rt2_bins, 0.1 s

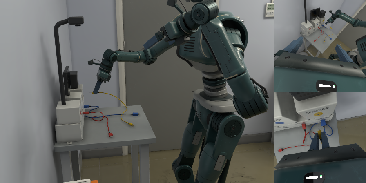R 540 -264 131, 44 1 -90, 1 -100 -1, 11. L 316 280 447, 45 -74 -50, -84 -54 3, 110. Base. Camera 554 1237 576, -15 -94 -29, -99 17 -2

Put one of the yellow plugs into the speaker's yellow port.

0 134 127 127 128 128 128 255 128 128 128 128 128 128 0 128 128 128
